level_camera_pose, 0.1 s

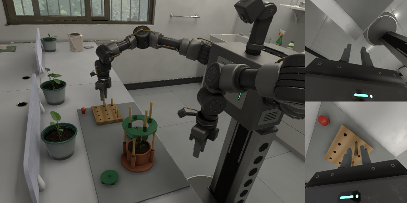R -244 673 1190, 0 100 0, 29 0 96, 26. L 208 526 594, 0 100 0, 60 0 80, 30. Base. Camera 773, 4 49 87, 100 -8 0
R439668548500600500529500596026 L552631399500600500560500580030 B500500500

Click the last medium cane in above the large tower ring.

R439668548500600500529500596003
